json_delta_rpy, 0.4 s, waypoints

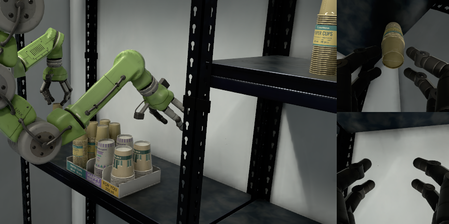R 568 -270 905, 71 -11 -69, 15 99 0, 60, tips 19 -38 147, 18 38 147, -18 38 147, -18 -38 147. L 579 358 844, 11 8 -99, -58 81 0, 36, tips 18 26 146, 18 -26 147, -18 -26 146, -18 26 147. Base. Camera -327 -954 1215, 76 60 -25, 63 -77 5

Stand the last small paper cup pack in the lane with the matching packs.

{"right": {"position": {"x": -0.2, "y": -0.3, "z": 0.0}, "grip": 0.48, "thumb": {"thumb_x": 0.0, "thumb_y": -0.2, "thumb_z": 0.0}, "index": {"index_x": 0.0, "index_y": 0.3, "index_z": 0.0}, "middle": {"middle_x": 0.0, "middle_y": 0.3, "middle_z": 0.0}, "ring": {"ring_x": 0.0, "ring_y": 0.1, "ring_z": -0.1}}, "left": {"position": {"x": 3.2, "y": 3.1, "z": -17.1}, "rotation": {"roll": -0.4, "pitch": 0.9, "yaw": -0.1}, "grip": 0.28, "index": {"index_x": 0.0, "index_y": -0.4, "index_z": 0.4}, "middle": {"middle_x": 0.0, "middle_y": -0.3, "middle_z": 0.1}, "ring": {"ring_x": 0.0, "ring_y": 0.1, "ring_z": 0.3}}, "base": {"forward": 0.1, "left": 0.1, "turn_left": 0.0}}
